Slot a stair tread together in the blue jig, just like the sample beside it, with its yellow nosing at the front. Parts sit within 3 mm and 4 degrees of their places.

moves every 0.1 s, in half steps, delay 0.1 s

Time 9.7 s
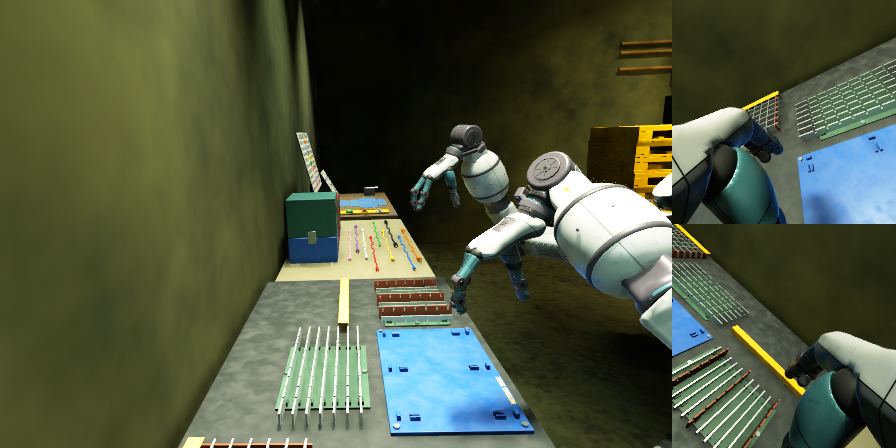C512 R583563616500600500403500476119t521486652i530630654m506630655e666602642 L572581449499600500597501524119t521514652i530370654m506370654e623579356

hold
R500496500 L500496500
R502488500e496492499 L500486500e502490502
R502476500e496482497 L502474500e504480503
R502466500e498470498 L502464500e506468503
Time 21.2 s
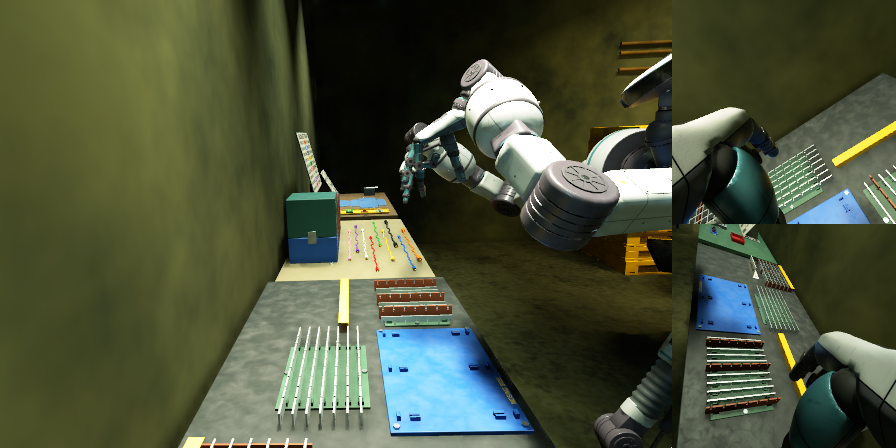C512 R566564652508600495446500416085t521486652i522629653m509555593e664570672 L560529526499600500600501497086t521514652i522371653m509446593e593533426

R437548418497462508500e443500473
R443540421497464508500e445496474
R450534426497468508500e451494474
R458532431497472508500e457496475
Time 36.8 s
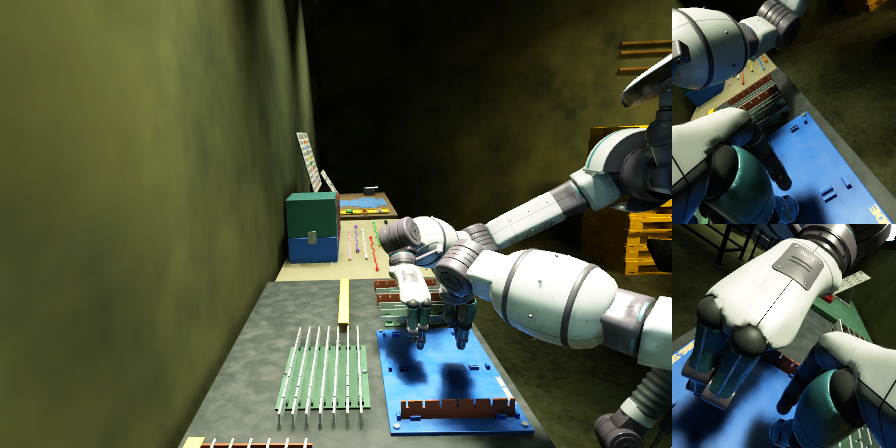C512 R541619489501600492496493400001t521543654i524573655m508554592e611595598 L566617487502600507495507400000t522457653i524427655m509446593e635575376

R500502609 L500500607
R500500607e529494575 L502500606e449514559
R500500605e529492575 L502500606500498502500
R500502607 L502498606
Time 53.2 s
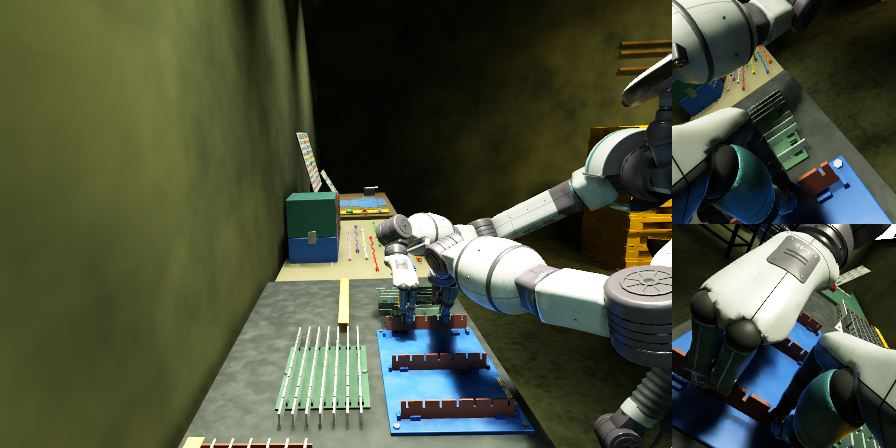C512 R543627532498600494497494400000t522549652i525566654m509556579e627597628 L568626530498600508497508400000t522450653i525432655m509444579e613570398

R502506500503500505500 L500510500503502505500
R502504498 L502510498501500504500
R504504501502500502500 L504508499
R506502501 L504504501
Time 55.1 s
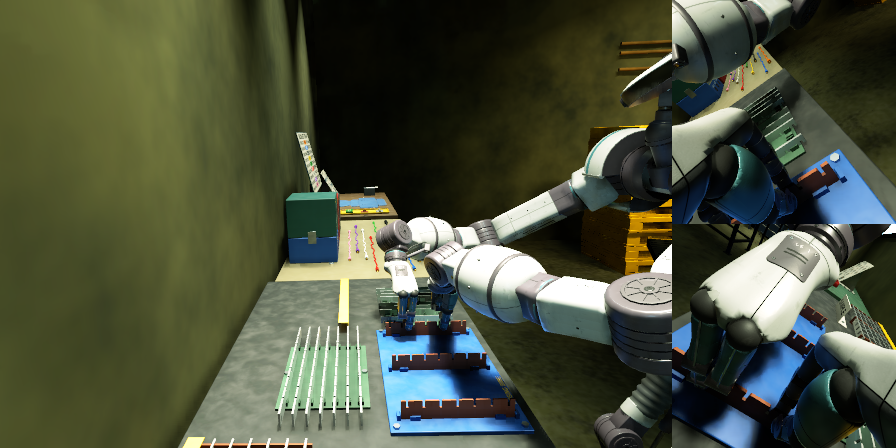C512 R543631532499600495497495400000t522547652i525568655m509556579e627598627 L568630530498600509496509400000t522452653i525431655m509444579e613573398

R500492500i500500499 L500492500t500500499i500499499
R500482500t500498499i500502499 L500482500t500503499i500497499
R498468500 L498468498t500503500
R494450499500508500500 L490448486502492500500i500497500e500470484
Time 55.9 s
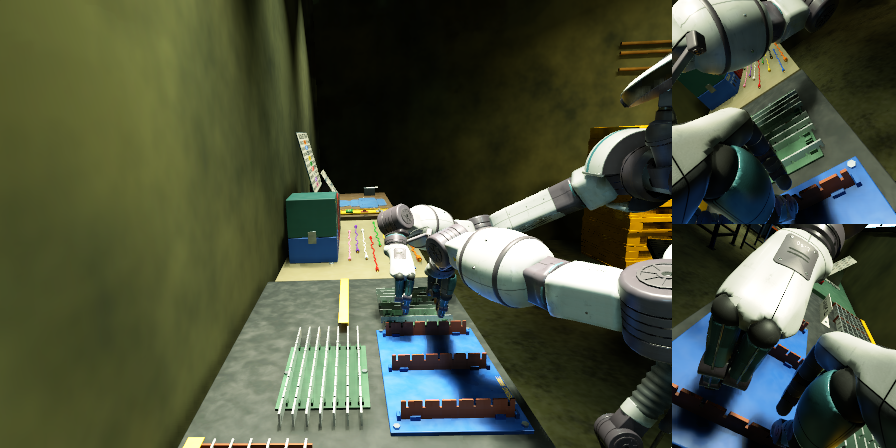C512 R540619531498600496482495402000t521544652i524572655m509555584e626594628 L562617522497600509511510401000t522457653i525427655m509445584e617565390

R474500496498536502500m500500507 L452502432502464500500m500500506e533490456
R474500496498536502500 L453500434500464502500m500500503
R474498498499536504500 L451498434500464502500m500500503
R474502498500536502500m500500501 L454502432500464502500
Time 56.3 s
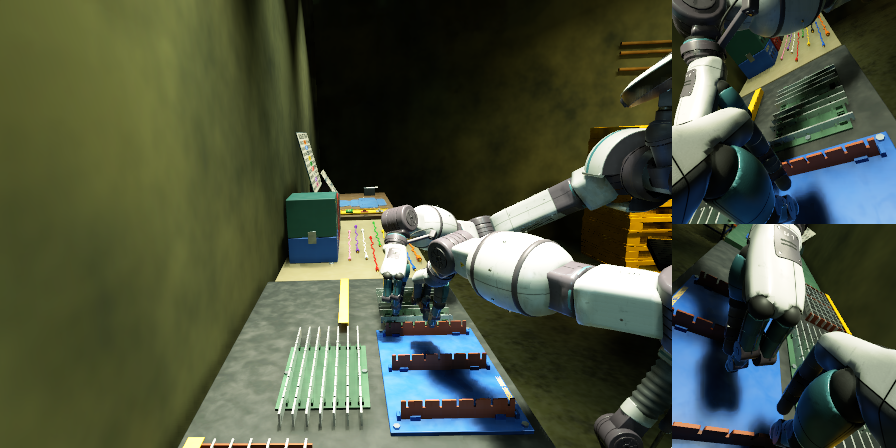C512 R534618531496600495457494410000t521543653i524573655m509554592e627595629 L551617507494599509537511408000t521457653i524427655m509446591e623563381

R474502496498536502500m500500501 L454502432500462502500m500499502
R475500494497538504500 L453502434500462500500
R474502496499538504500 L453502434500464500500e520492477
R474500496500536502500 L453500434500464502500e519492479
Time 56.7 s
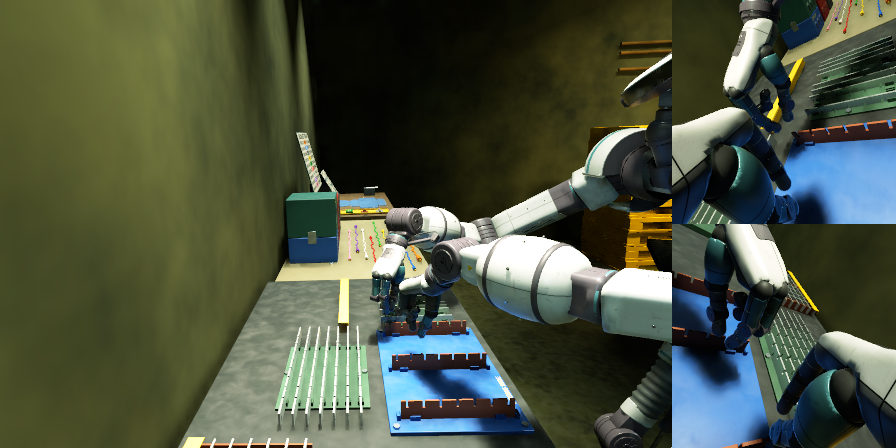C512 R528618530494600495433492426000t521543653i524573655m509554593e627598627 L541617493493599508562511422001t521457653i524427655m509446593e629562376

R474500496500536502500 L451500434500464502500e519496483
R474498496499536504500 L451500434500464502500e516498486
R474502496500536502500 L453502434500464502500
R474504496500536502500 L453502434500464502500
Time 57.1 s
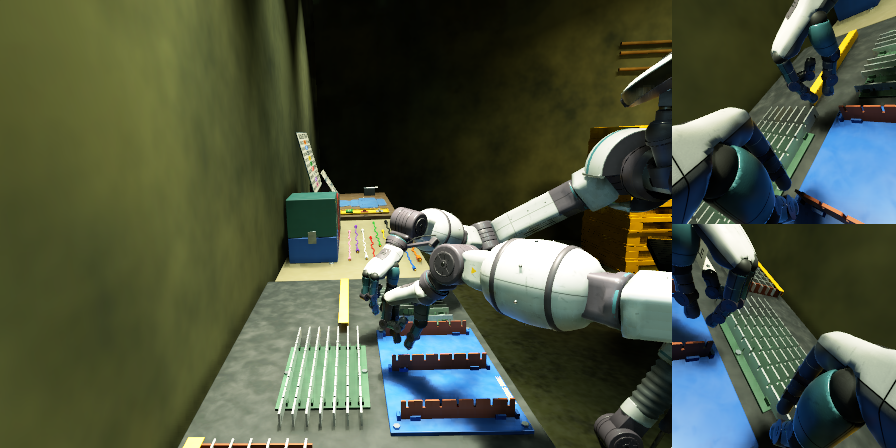C512 R523618529492600496416491446000t521543653i524573655m509554593e626600622 L531617478490599506580512441001t521457653i524427655m509445593e632561373

R474502496500536502500 L451500434500462502500
R475502494500536502500 L451500434498462502500
R474502496502536502500e485506467 L451500434498464502500
R474502496502536502500e483504465 L453502434500464502500
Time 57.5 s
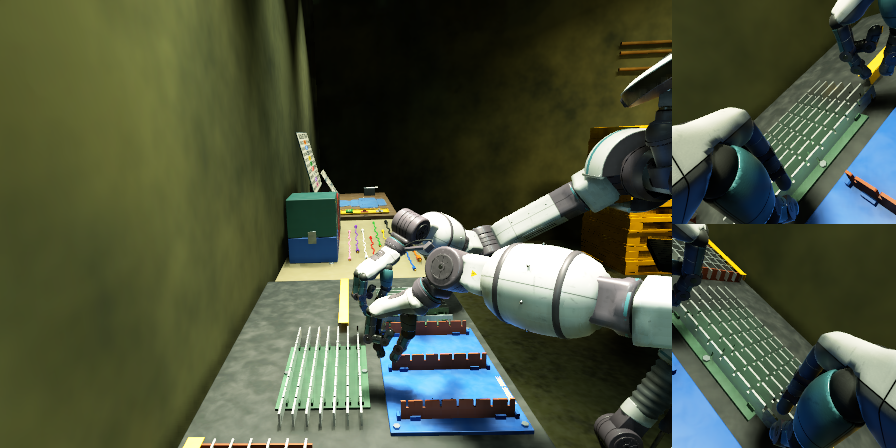C512 R517618528490599497405490471000t521543653i524573655m509554593e623602615 L520617463488599504593512466001t522457653i524427655m509445593e633562372

R474504496502536502500e486506461 L453504436500464502500
R477514494500534502500e488510460 L454514441500466502500
R478528497500530502500 L459526447498470500500
R486538498502520500500 L477536466498482500500e493510509
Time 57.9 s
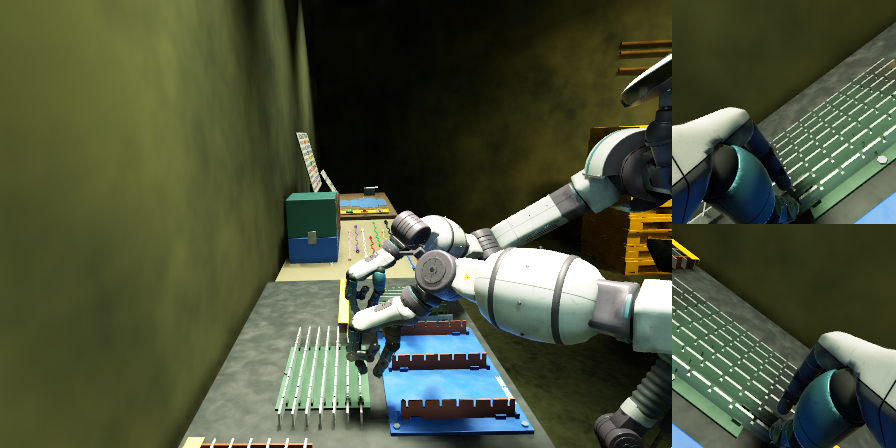C512 R511620528488599499401488496000t521543653i524573655m509554593e621604608 L510619450487599502599513491001t522457653i524427655m509445593e632564373

R494536499 L490536488498492502500
R500524500 L498524500
R502510500
hold
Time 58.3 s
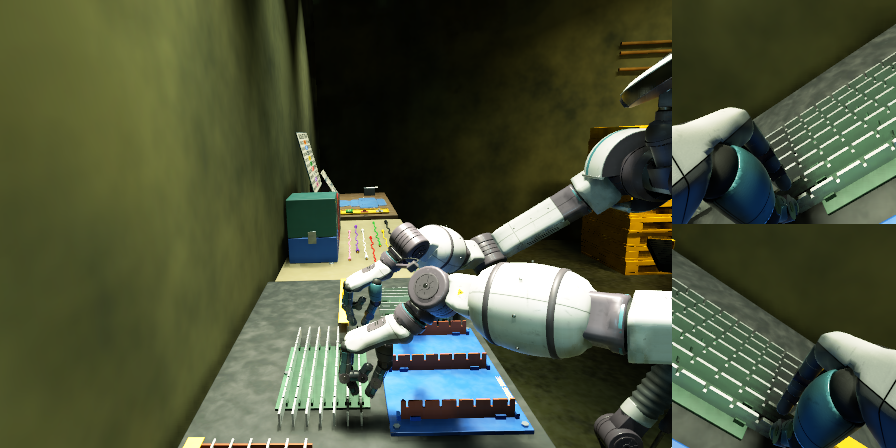C512 R510626528488599501401488502000t521543653i524573655m509554593e622606606 L508625446487599500599513497001t522457653i524427655m509445593e632566374

hold
hold
hold
R500500502
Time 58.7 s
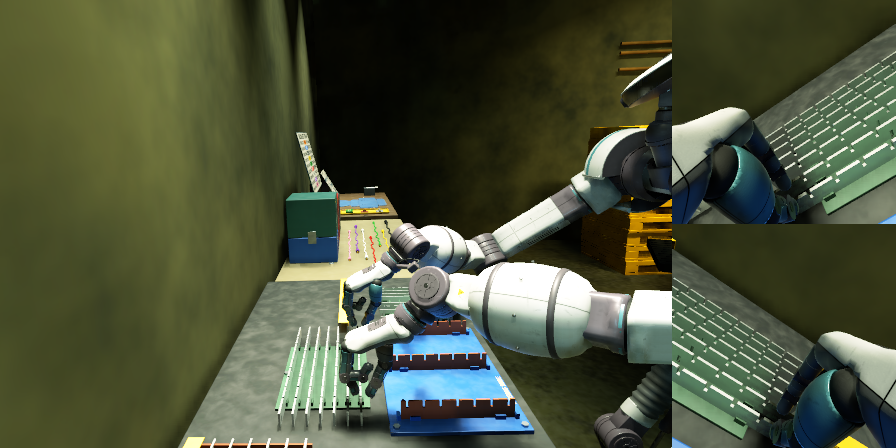C512 R510626528488599501401488502000t521543653i524573655m509554593e622606606 L508625446487599500599513497001t522457653i524427655m509445593e632566374

L502500502
hold
hold
hold
R498512502500502500500 L496512499
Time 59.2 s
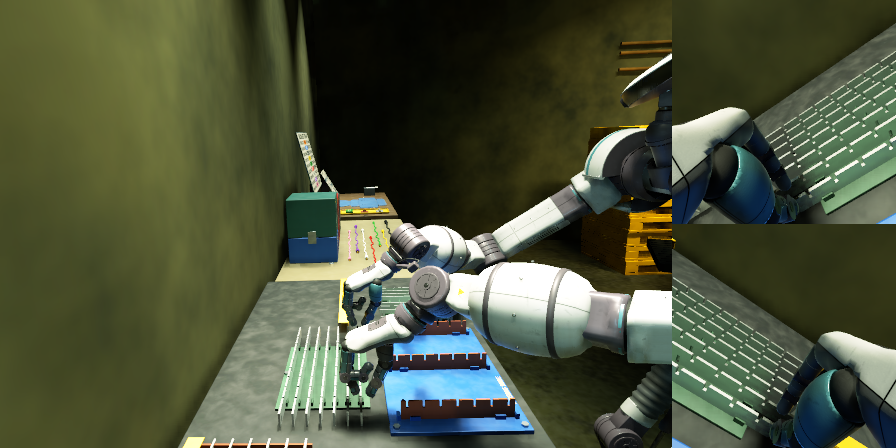C512 R510626528488599501401488502000t521543653i524573655m509554593e622606606 L508625447487599500599513497001t522457653i524427655m509445593e632566374

R497524504 L496522497
R497530504502502498500 L496528497500500498500
R498526502 L498524498
R500524500500500500500 L500522500
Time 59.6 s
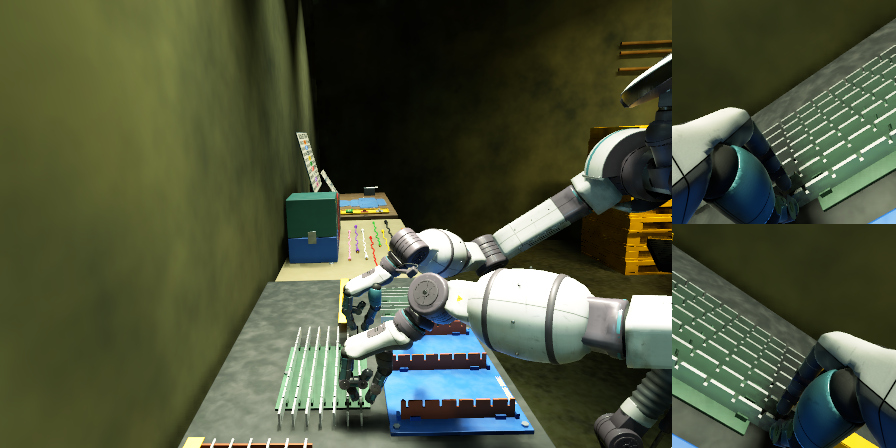C512 R509631529489599502401489503000t521543653i524573655m509554593e623608605 L507629446488599500599512497001t522457653i524427655m509445593e632568375

R502522500 L500520500
R500512500 L500512500
hold
hold
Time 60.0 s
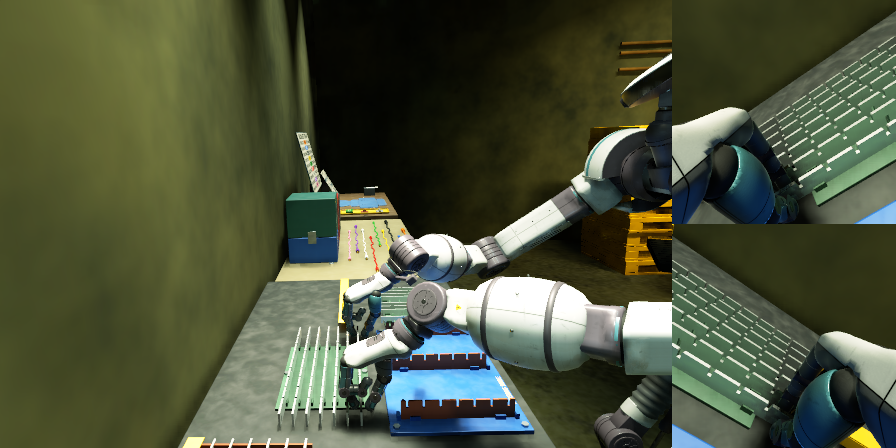C512 R509634528489599502401489503000t521543653i524573655m509554593e624609605 L507633447488599500599512497000t522457653i524427655m509445593e632569376

hold
hold
R498500500t500502500i500499500 L498500500t500498500i500502500
R496500501t500505500i500496500 L496498499t500495500i501505500
Rt500505500 L496498499t500495500
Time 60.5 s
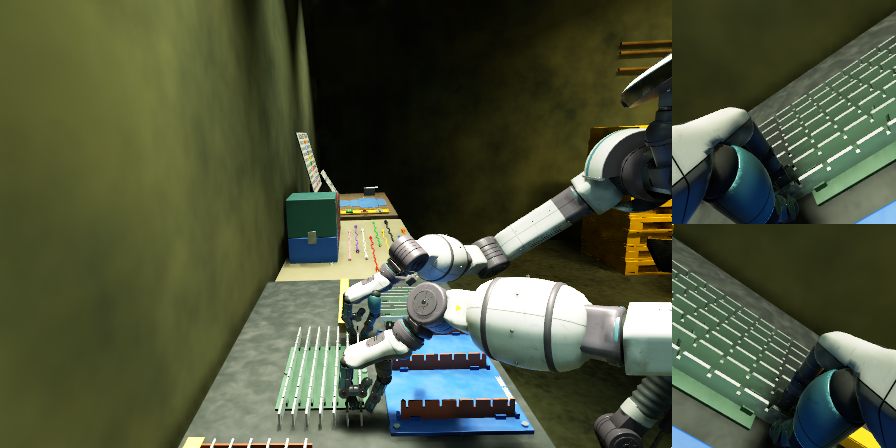C512 R509634528489599502401489503000t521545653i524572655m509554593e623609605 L507633446488599500599512497000t522455653i524428655m509445593e632569376

Rt500505500i500496500 Lt500495500i501505500
R500500500t500505500i500496500 Lt500499500i500504500
Rt501506498i501494498 Lt501487495i502514495m500500498
Rt502520492i503481492m500500497 Lt503473488i505527487m500501496
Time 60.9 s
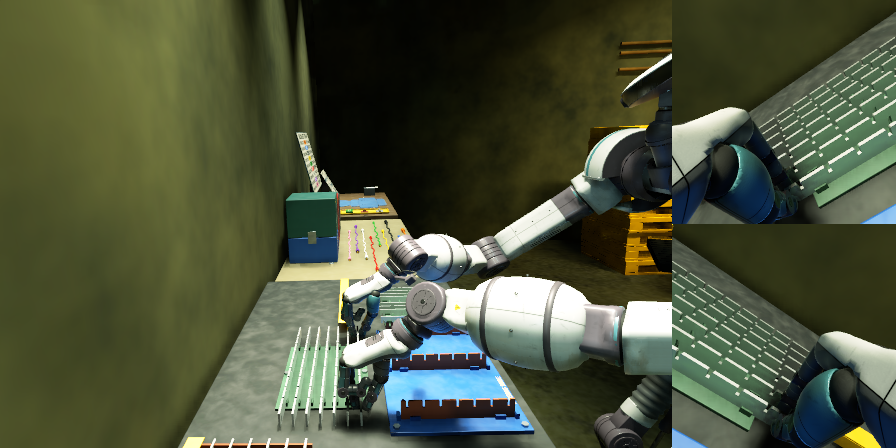C512 R509634529489599502401489503000t521548654i524569655m509554593e623609605 L507632446488599500599512497000t522453654i525432655m509445593e631569376

R500500500t504532484i506469484m500499496 Lt505463481i508535480
R500492500t505536482i507466481 L500492500t504464482i507534481m500500496
R500480498i507466482m500500496 L500482500t504465483i507535481m500500496
R500462498i507466482m500500496 L500462500m500500496e499480494
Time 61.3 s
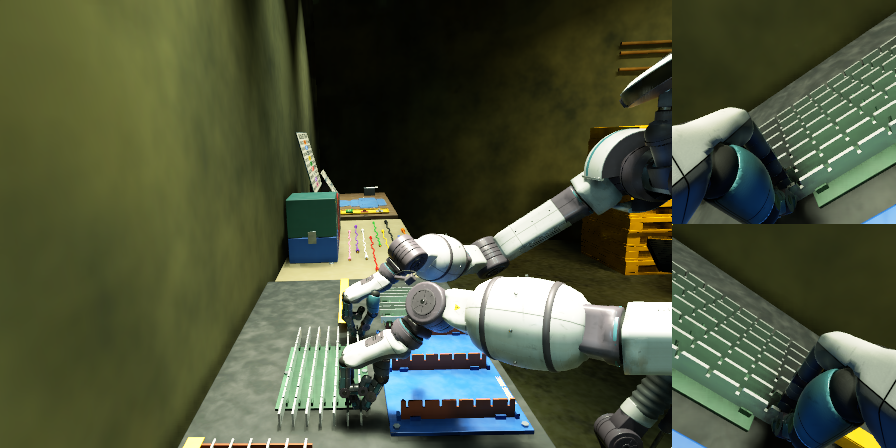C512 R509633529489599502401489504000t522550652i525567654m509554589e623608605 L507631446488599500599512497000t522450652i525433655m509446587e631569376

R506446499502498500500m500500496e485478508 L506446501m500500496e502472488
R526436500m500500496e491478517 L526434500e513470478
R549436499e503488523 L551436500m500500496e529472468
R573456497m500500496e518506527 L573456499e542480460
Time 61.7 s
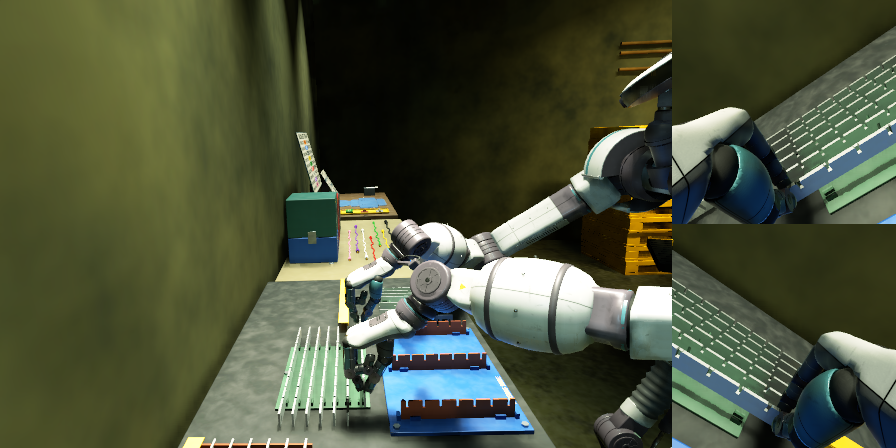C512 R514620528488599502401488503000t522550652i525567654m509554583e622605608 L512619446487599500599513497000t522450652i525433655m509446583e634563371

R587482497e530520531 L587484497m500500496e551488457
R581506496m500501497e532524527 L581506498500502500500e550494463
R563514497e529520521 L563514499m500499498e541496472
R536520499e520516513 L536520499
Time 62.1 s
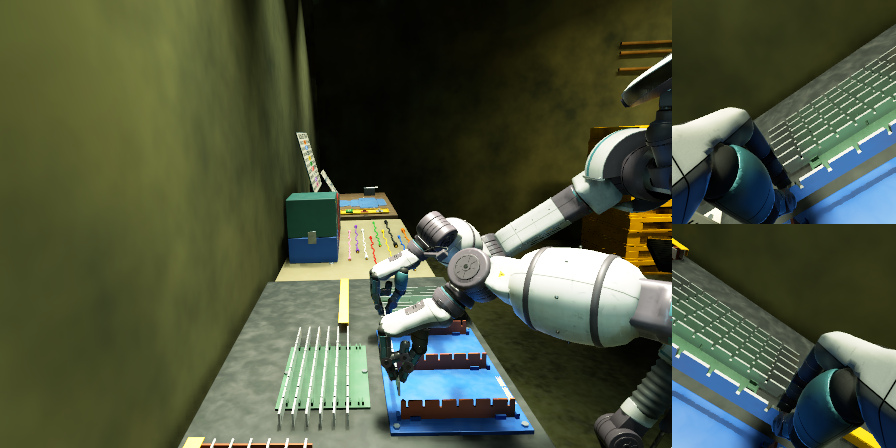C512 R530619528488599502401487503000t522550652i525567654m509555580e628609613 L528618446486599500599514497000t522450652i525433655m509446579e645561363

R514522500m500501499e511510506 L514520500
L502514500500500498500
hold
hold
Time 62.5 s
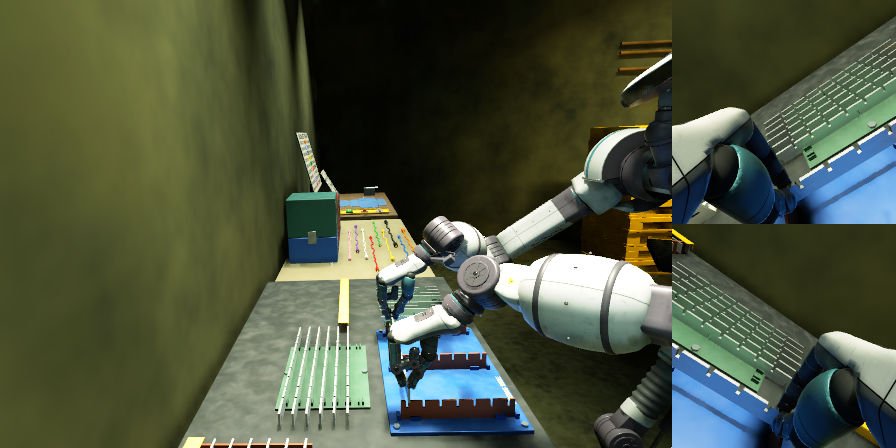C512 R532622528488599502401488503000t522550652i525567654m509556579e629610614 L530621446487599500599513497000t522450652i525433655m509445579e646562363

R502500498498498500500
hold
R500500500
hold
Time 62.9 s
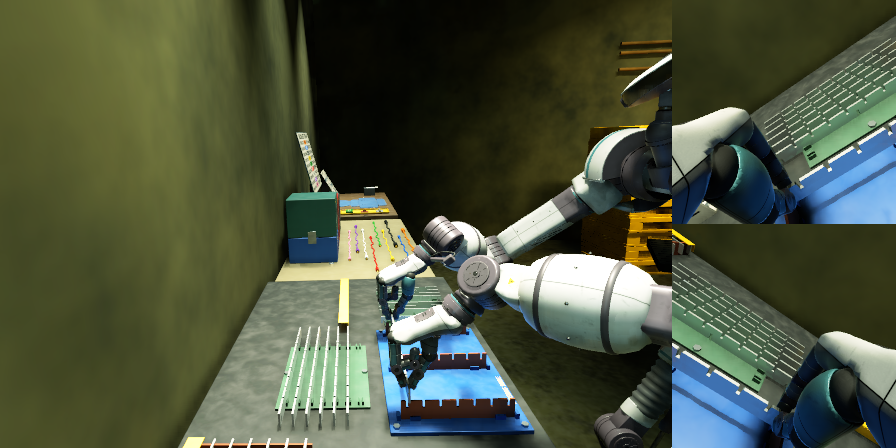C512 R532622528489599501401489503000t522550652i525567654m509556579e630610614 L530621446487599500599513497000t522450652i525433655m509445579e646562363

R498502502500500502500 L498502502
R496504501 L495504503500502502500
R496508501 L495508503
R498510500 L498510502
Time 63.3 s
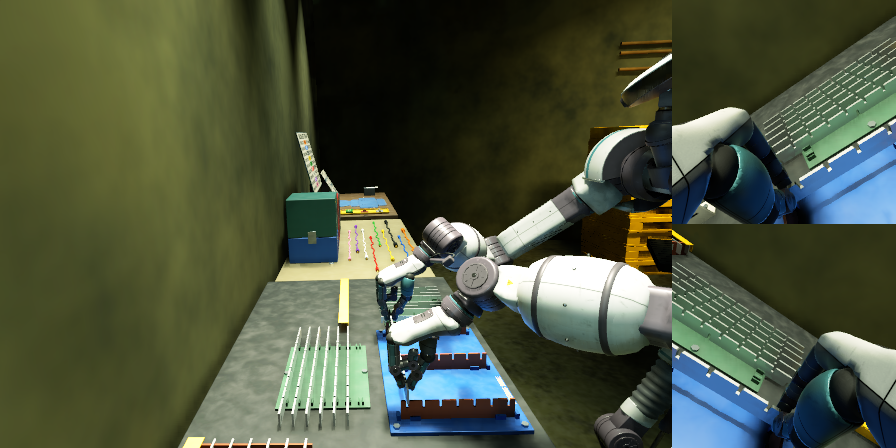C512 R531623528488599501401488503000t522550652i525567654m509556579e630611614 L529622446486599500599514496000t522450652i525433655m509445579e645563364

R502512498 L500510500
R502510498 L502510500
R500508500 L502510500
R500508500 L502510500
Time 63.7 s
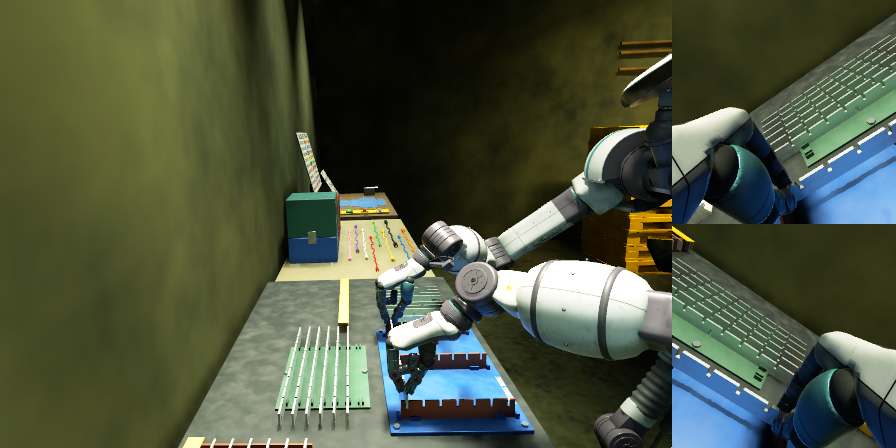C512 R531626528488599501401488503000t522550652i525567654m509556579e631612614 L529624446486599500599514496000t522450652i525433655m509445579e645564364

R500510500 L500510500
R500510500 L500510502
R500510500 L500510502
R500512500 L500512500
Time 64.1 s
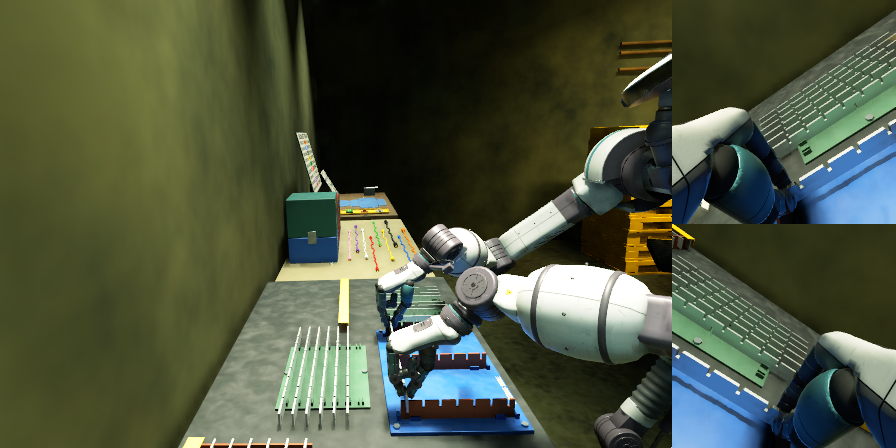C512 R531628528488599501401488503000t522550652i525567654m509556579e632613614 L529627446486599500599514496000t522450652i525433655m509445579e645565364

R500514500 L500512500
R500510500 L500510500
R500510500 L500510500
R500508500 L500508500
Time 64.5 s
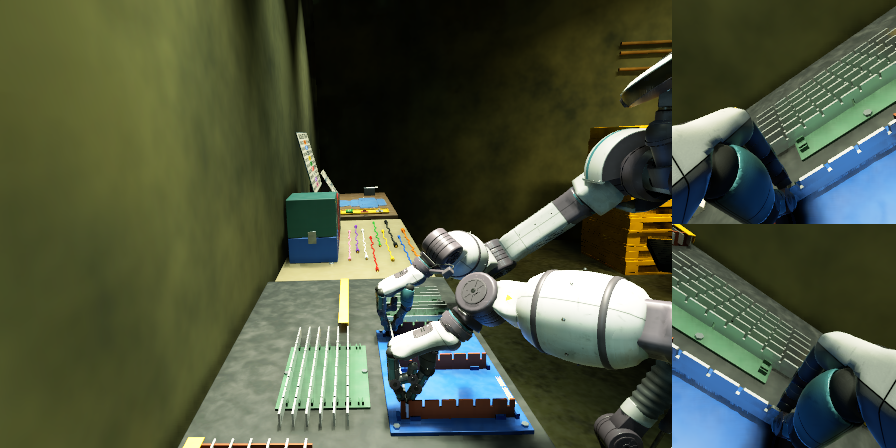C512 R531631528488599501401488503000t522550652i525567654m509556579e633614614 L529629446486599500599514496000t522450652i525433655m509445579e645566364

hold
hold
Rt502520492i504480491 L500502502500500500500t503480492i504521491
R500500500t500502499i500498499 L500500502t500498499i500502499
R500498498t500499500i499500500 L500498502t499500500i498500500
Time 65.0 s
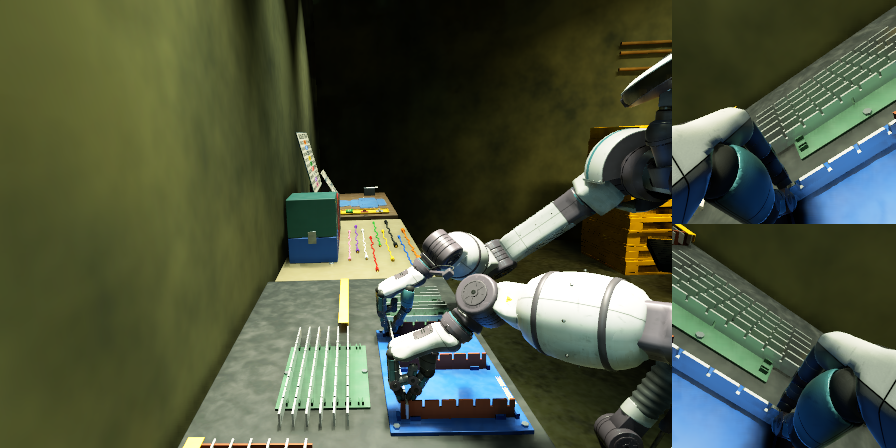C512 R531631528488599501401488503000t522550652i526568655m509556579e633614614 L529629446486599500599514497000t523451653i530433655m509445579e645566364

R498496498i499500500 Lt499501500i494500499
R498494500t500499500i500500499 L500496500i498500499
R500492500i500500499 L500494500t501500499
R502486500t500498499i499503499 L500486500t501503500i500497500
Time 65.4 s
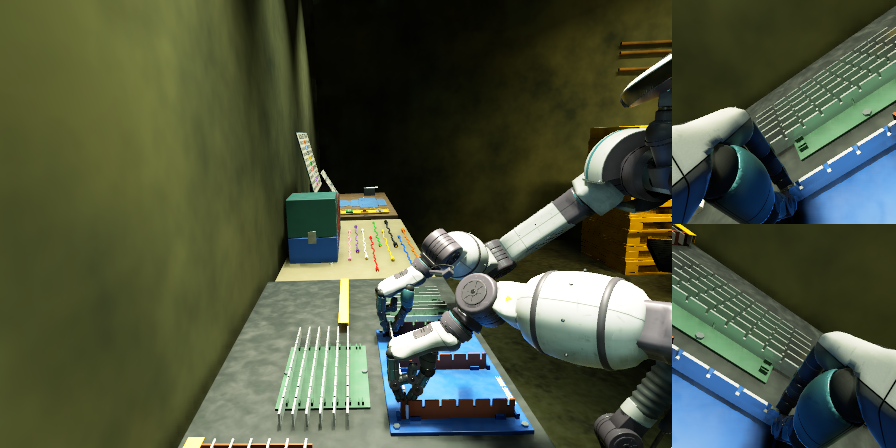C512 R531630528488599501401488503000t521547653i525570654m509556579e633614614 L529629446486599500599514496000t521453653i525431655m509445579e645566364

R498476500e490488502 L498474500i499497500
R486454500e476476498 L486452500t500503500
R469440501t500497501i500501501m500500502e465468491 L469440501m500499504
R437454503m500498508e459466478 L437456501i500499500m500501505e460484522
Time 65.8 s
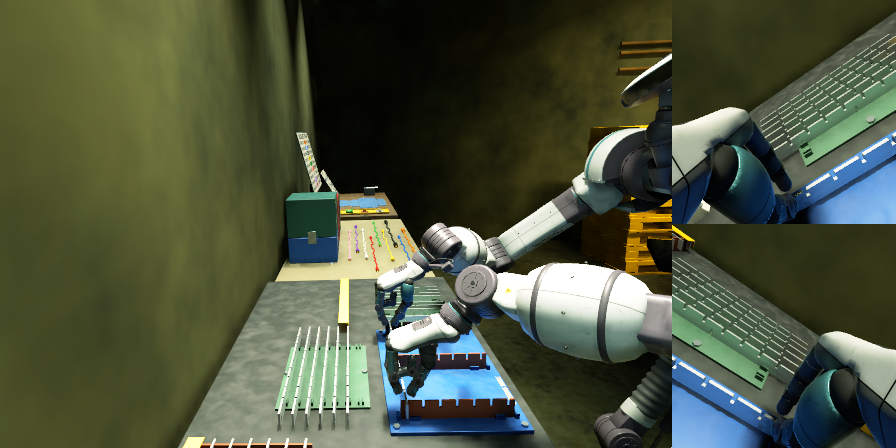C512 R529623528487599501401487503000t521546652i524572654m509556579e628609613 L527621446486599500599514496000t522456653i524428655m509445579e643563365

R409484502m500499505e456468467 L409484502m500501510e441496540
R394504502m500499509e457470463 L394502502500500498500e436504551
R398514503500500500500t500499500m500500506 L400514503t500501501m500499505e440510552
R429536501i499501500m500500506 L429536503m500500503e459518542
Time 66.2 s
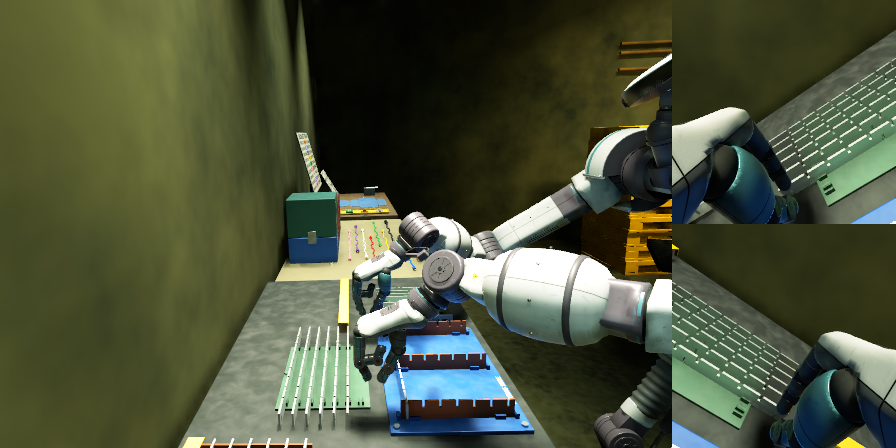C512 R510620528489599502401489503000t521543653i524573655m509554588e619602605 L508618446488599500599512496000t522456652i524427655m509446589e630563375

R464556501m500500504 L464558501m500500504
R488556500i500501500 L488554500
R498544502 L498542500
R500532500 L500530498
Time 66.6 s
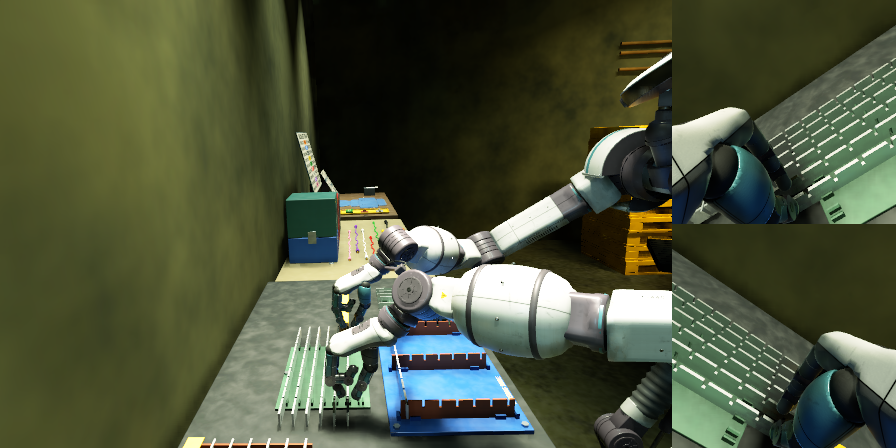C512 R503630529489599502401489502001t521543653i524574655m509554593e620605602 L500628447488599500599512496001t522457653i524427655m509446593e627568379

R500528500 L500528500
L500516500
hold
hold
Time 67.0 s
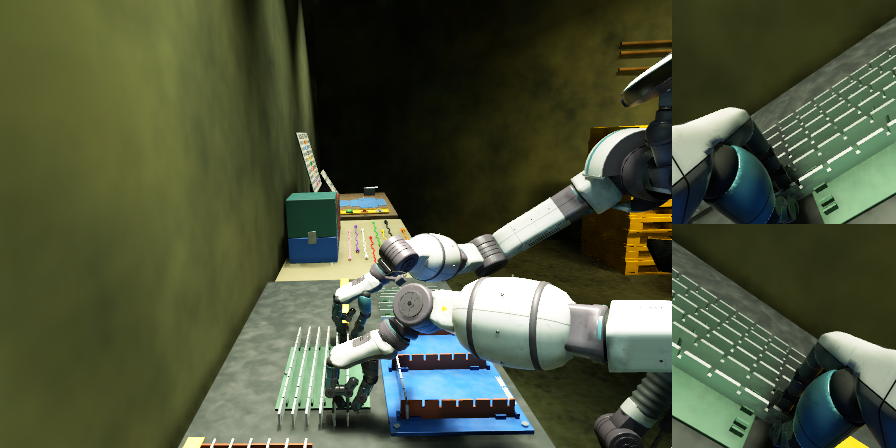C512 R503634529488599502401488503001t521543653i524574655m509554593e621606602 L500633447487599500599513496001t522457653i524427655m509446593e628570380

R502500500
hold
hold
R496500499500500498500t500503500i500498500 L498500500500500498500t500496500i500502501
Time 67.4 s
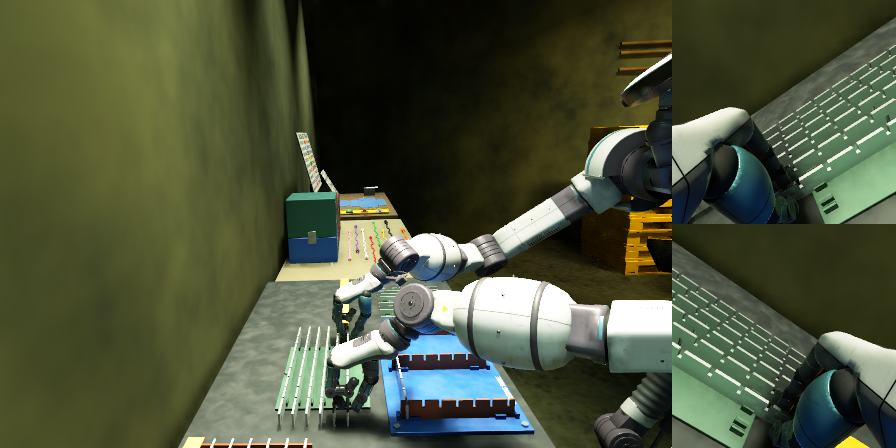C512 R503634529488599502401488503001t521543653i524574655m509554593e621606602 L500633447487599500599513496001t522457653i524427655m509446593e628570380

R494500499t500505500i500496500 L496500499t500494500i500503501
Li501505500
Rt500504500i500496500 Lt500495500i501507500
R500500502500502500500t500504500i500496500 Lt500497499i501505499
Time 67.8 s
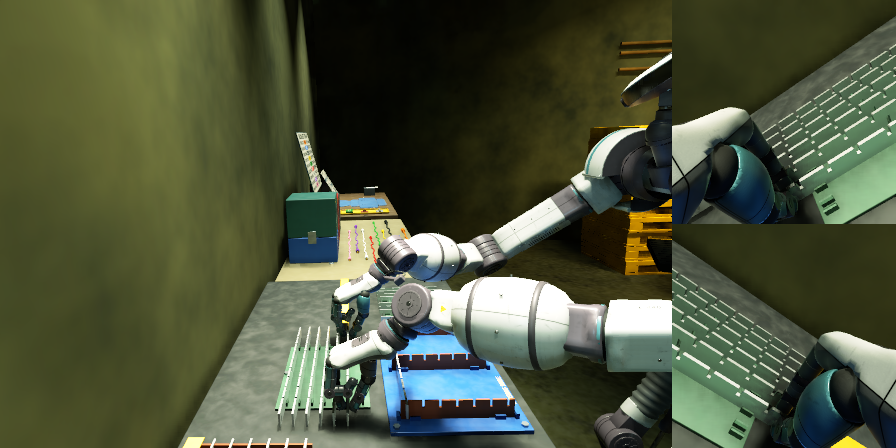C512 R502634529489599502401489502000t521547653i524570655m509554593e620606602 L500633447488599500599512496000t522453654i525430655m509446593e627570380

Rt500499500i500495500 Lt502483493i503517493m500500497
Rt501506498i501493498m500500499 Lt503470486i505530485m500501496
Rt503521492i504480491m500500497 Lt505463482i507535481
R500494500t504534484i506469483m500499496 L500490500t504465483m500500496
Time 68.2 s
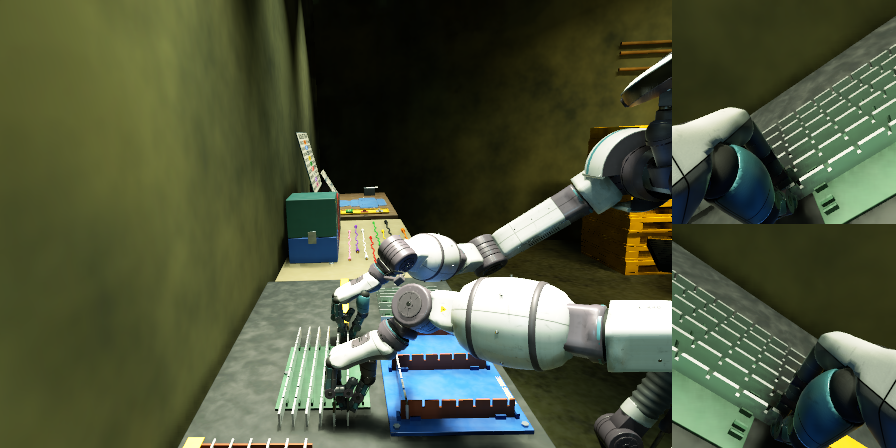C512 R502634529489599502401489503000t521547653i525567655m509554593e620606602 L500633446488599500599512496000t522450653i526433655m509446590e627570380

R502480500t505537482i507467481m500500496 L500478502t504465483i506535481m500500496
R502456498i506466482m500500496 L502456500m500500496
R508438499t504535483m500500496e484478510 L508438501m500500496e500468488
R535432499m500500496 L533432499
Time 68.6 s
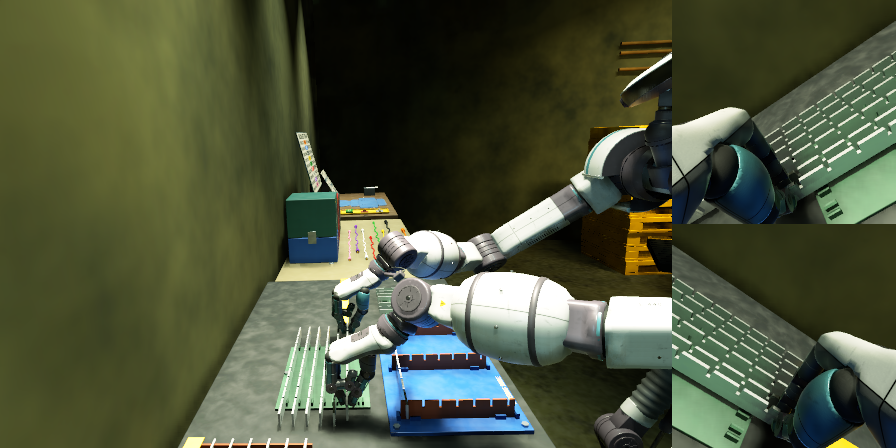C512 R502628529489599502401489504000t521550652i525567654m509554587e618603602 L500627447487599500599513497000t522450653i525433655m509446585e627566378

R563440499m500500496 L563440499m500500496
R585464497 L587462497
R598484496500498500500m500500496 L598486496m500499497
R602500495e539524538 L602502495e560488452
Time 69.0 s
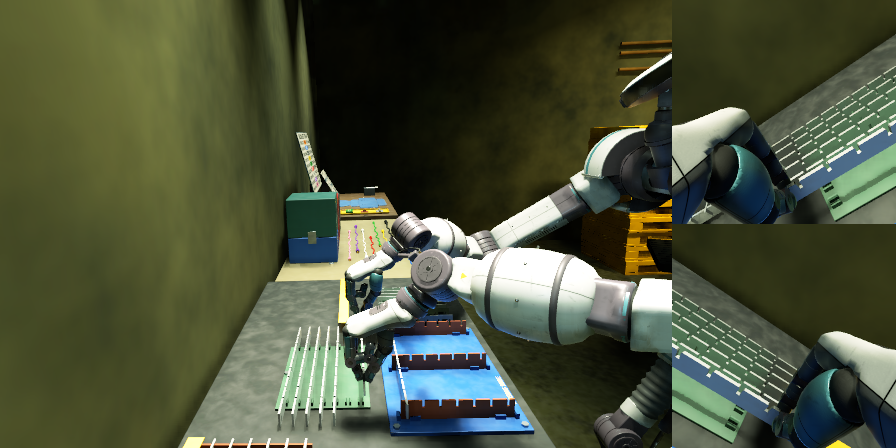C512 R516618528488599502401488504000t521550652i525567654m509554583e623606609 L514616446487599500599513497000t522450653i525433655m509446581e637562369

R600502497e535520536 L600502497e559484454
R589506497m500501498e534520527 L589506497t505465483m500499499e554488462
R575514497 L575516497e545496472
R545518499 L545520499e527500484
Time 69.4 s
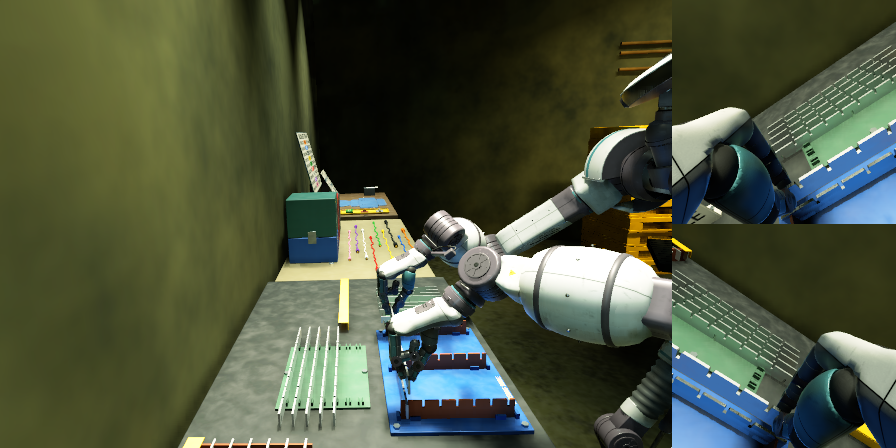C512 R536619528487599501401487503000t521550652i525567654m509555580e631611616 L534617446487599500599513497000t522450653i525433655m509445579e649560360

R516522498 L518524499500500498500e509504495
R500516500 L502516500
hold
hold
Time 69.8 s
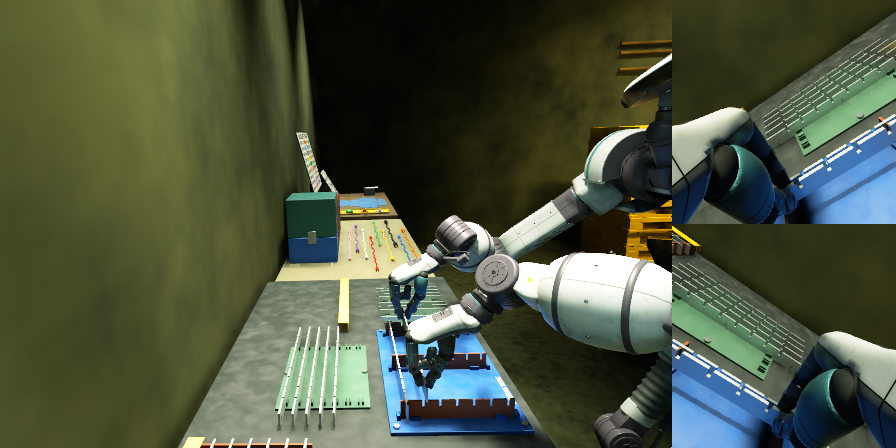C512 R540622527488599502401488503000t521550652i525567654m509555579e633612616 L538621446487599500599513497000t522450653i525433655m509444579e650561360

hold
hold
hold
R500502500 L498502500500502502500
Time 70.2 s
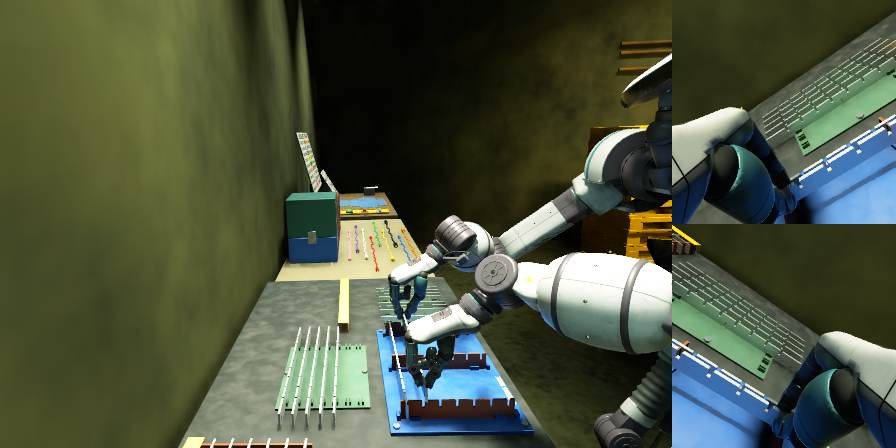C512 R540622527488599502401488503000t521550652i525567654m509555579e633612616 L538621446487599500599513497000t522450653i525433655m509444579e650561360

R498504500500498502500 L496504499
R498506500 L496506499
R498508502502500502500 L498508502500500502500
R500510502 L500510502
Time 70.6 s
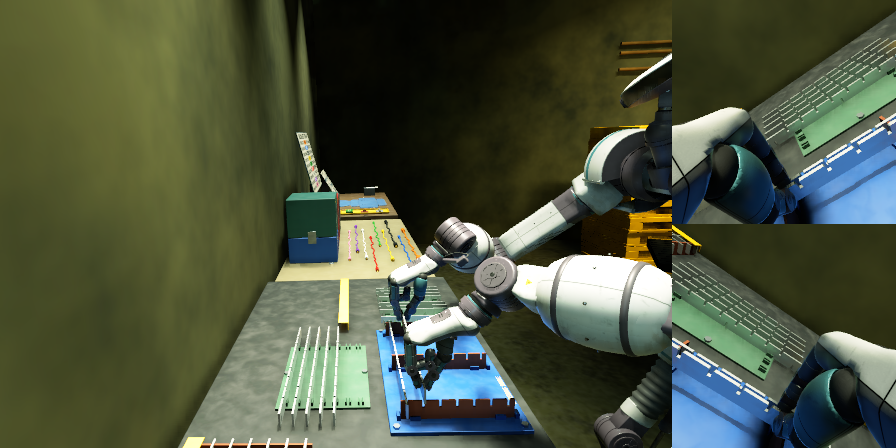C512 R540623527488599502401488503000t521550652i525567654m509555579e633613616 L538622446487599500599513496000t522450653i525433655m509444579e650562360

R500510500 L500510500
R500510500 L500510500
R502510500 L500510500
R502510500 L502510500
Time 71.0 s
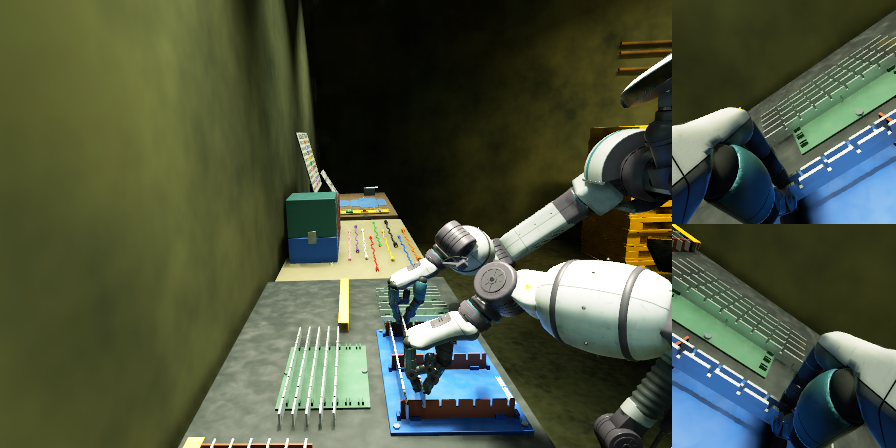C512 R540626528487599502401487503000t521550652i525567654m509555579e634614616 L537625446486599500599514497000t522450653i525433655m509444579e650563360

R500510500 L500510500
R500510500 L500510500
R500510500 L500510500
R500510500 L500512500
